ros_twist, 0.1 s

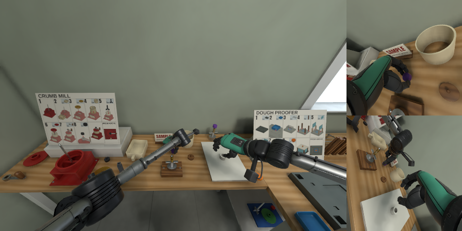R 464 -226 173, 38 -1 -93, 69 67 28, 29, tips 15 25 124, 24 69 125, 7 69 126, -9 40 66, -21 39 59. L 589 -8 43, 1 -1 -100, -86 -51 0, 22, tips 15 -28 124, 24 -65 125, 6 -64 126, -10 -41 59, -21 -40 53. Base. Camera 116 -1 596, 84 -1 -54, -1 -100 0

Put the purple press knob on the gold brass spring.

right_twist: {linear: {x: 0.000, y: 0.000, z: 0.000}, angular: {x: 0.00, y: 0.00, z: 0.00}}
right_gripper: {position: 0.029}
right_thumb: {thumb_x: 0.000, thumb_y: 0.000, thumb_z: 0.000}
right_index: {index_x: 0.000, index_y: 0.000, index_z: 0.000}
right_middle: {middle_x: 0.000, middle_y: 0.000, middle_z: 0.000}
right_ring: {ring_x: 0.000, ring_y: 0.000, ring_z: 0.000}
right_little: {little_x: 0.000, little_y: 0.000, little_z: 0.000}
left_twist: {linear: {x: 0.000, y: 0.002, z: 0.048}, angular: {x: 0.00, y: 0.00, z: 0.00}}
left_gripper: {position: 0.007}
left_thumb: {thumb_x: 0.000, thumb_y: 0.000, thumb_z: 0.000}
left_index: {index_x: 0.000, index_y: 0.000, index_z: 0.000}
left_middle: {middle_x: 0.000, middle_y: 0.000, middle_z: 0.000}
left_ring: {ring_x: 0.000, ring_y: 0.000, ring_z: 0.000}
left_little: {little_x: 0.000, little_y: 0.000, little_z: 0.000}
cmd_vel: {linear: {x: 0.000, y: 0.000}, angular: {z: 0.00}}
